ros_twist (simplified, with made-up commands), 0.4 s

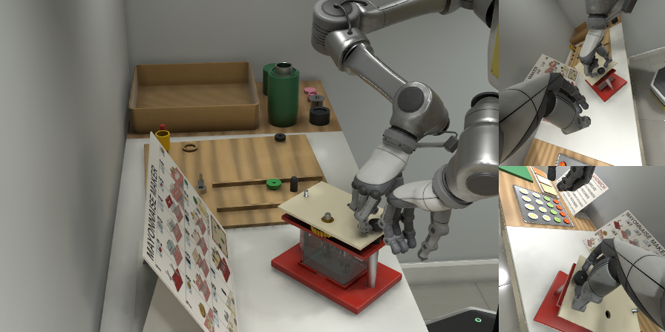R 598 172 159, 2 0 -100, 95 32 2, 21, tips 15 25 122, 17 77 124, 7 47 80, -11 44 71. L 654 359 248, 0 0 -100, -22 98 0, 14, tips 16 -35 134, 25 -66 135, 6 -66 135, -11 -66 131. Base. Camera 1283 1121 925, -36 -80 -49, -91 41 0

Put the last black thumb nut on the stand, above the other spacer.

right_twist: {linear: {x: 0.019, y: -0.086, z: 0.116}, angular: {x: 0.00, y: 0.01, z: -0.08}}
right_gripper: {position: 0.025}
right_thumb: {thumb_x: -0.001, thumb_y: -0.002, thumb_z: 0.000}
right_index: {index_x: -0.001, index_y: 0.003, index_z: 0.000}
right_middle: {middle_x: 0.000, middle_y: 0.000, middle_z: 0.000}
right_ring: {ring_x: 0.000, ring_y: 0.000, ring_z: 0.000}
left_twist: {linear: {x: 0.000, y: 0.000, z: 0.000}, angular: {x: 0.00, y: 0.00, z: 0.00}}
left_gripper: {position: 0.014}
left_thumb: {thumb_x: 0.000, thumb_y: 0.000, thumb_z: 0.000}
left_index: {index_x: 0.000, index_y: 0.000, index_z: 0.000}
left_middle: {middle_x: 0.000, middle_y: 0.000, middle_z: 0.000}
left_ring: {ring_x: 0.000, ring_y: 0.000, ring_z: 0.000}
cmd_vel: {linear: {x: 0.000, y: 0.000}, angular: {z: 0.000}}
